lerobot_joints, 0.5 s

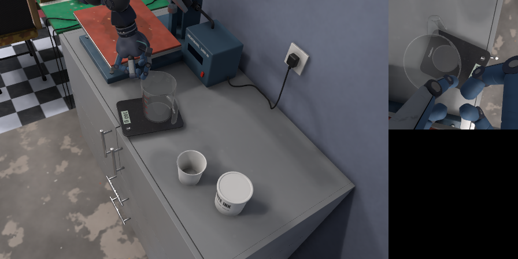R joints -25 -38 133 -7 -77 159, 145 84 206, 27 16 -95, -57 -77 -29, 7, tips 0 0 146, 23 0 108, 0 23 108, -23 0 109. Torso joints 616. Base. Camera 884 -286 955, -49 41 -77, 54 84 10
{"j1.pos": -25.0, "j2.pos": -37.6, "j3.pos": 133.1, "j4.pos": -6.7, "j5.pos": -77.1, "j6.pos": 159.1, "grip.pos": 5, "thumb_x.pos": 0.0, "thumb_y.pos": 0.0, "thumb_z.pos": 146.4, "index_x.pos": 23.1, "index_y.pos": 0.2, "index_z.pos": 108.1, "middle_x.pos": 0.3, "middle_y.pos": 23.1, "middle_z.pos": 107.9, "ring_x.pos": -23.2, "ring_y.pos": -0.1, "ring_z.pos": 108.6, "t1.pos": 616.1, "forward.pos": 0.0, "left.pos": 0.0, "turn_left.pos": 0.0}

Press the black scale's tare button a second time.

{"j1.pos": -5.4, "j2.pos": -35.3, "j3.pos": 112.6, "j4.pos": -1.8, "j5.pos": -59.2, "j6.pos": 125.2, "grip.pos": 5, "thumb_x.pos": 0.0, "thumb_y.pos": 0.1, "thumb_z.pos": 146.7, "index_x.pos": 22.9, "index_y.pos": 0.0, "index_z.pos": 108.6, "middle_x.pos": 0.3, "middle_y.pos": 23.3, "middle_z.pos": 107.8, "ring_x.pos": -23.3, "ring_y.pos": -0.1, "ring_z.pos": 108.5, "t1.pos": 615.9, "forward.pos": -0.2, "left.pos": -0.1, "turn_left.pos": 0.0}
